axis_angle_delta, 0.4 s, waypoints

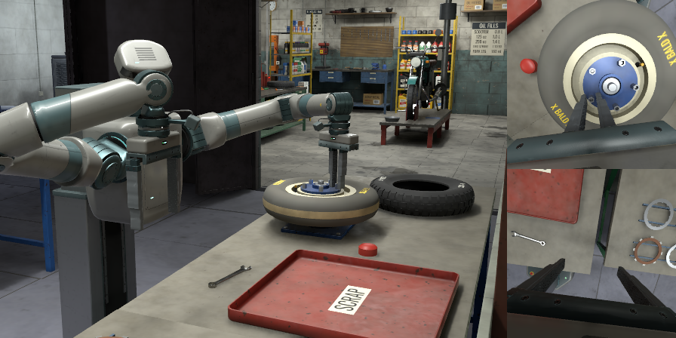R 392 -447 1011, 0 0 -100, 0 -100 0, 128. L 535 392 913, 0 0 -100, -91 43 0, 22. Base. Camera 1064 -1474 1354, -40 90 -20, 91 40 0

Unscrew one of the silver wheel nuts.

right position: 0.0 0.0 0.0; rotation: -0.15 -0.98 -0.11 0.1
left position: 0.1 0.0 0.0; rotation: -0.01 0.00 -1.00 59.8
base: 0.0 0.0 -0.1
